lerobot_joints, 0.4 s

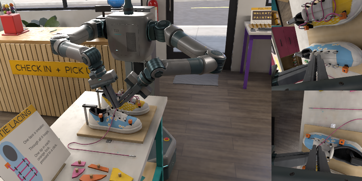R joints 92 0 -89 67 -78 74 -123, 651 186 972, -5 36 -93, 13 -92 -36, 5. L joints 70 56 -67 104 -74 62 49, 623 192 969, 14 -68 -71, -11 71 -70, 5. Torso joints 679. Base. Camera 1606 741 1574, -82 -38 -43, -40 92 -6
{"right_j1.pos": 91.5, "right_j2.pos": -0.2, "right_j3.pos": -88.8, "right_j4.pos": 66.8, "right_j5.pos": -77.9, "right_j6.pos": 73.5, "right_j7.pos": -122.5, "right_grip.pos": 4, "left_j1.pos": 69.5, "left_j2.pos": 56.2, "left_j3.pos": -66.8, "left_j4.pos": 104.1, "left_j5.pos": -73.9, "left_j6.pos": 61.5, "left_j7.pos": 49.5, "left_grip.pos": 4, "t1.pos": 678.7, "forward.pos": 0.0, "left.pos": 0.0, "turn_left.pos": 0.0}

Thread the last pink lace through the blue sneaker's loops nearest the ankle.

{"right_j1.pos": 91.5, "right_j2.pos": -0.1, "right_j3.pos": -88.9, "right_j4.pos": 67.0, "right_j5.pos": -78.1, "right_j6.pos": 73.4, "right_j7.pos": -122.4, "right_grip.pos": 0, "left_j1.pos": 69.5, "left_j2.pos": 56.3, "left_j3.pos": -66.8, "left_j4.pos": 104.1, "left_j5.pos": -73.9, "left_j6.pos": 61.5, "left_j7.pos": 49.5, "left_grip.pos": 15, "t1.pos": 678.7, "forward.pos": 0.0, "left.pos": -0.1, "turn_left.pos": 0.0}
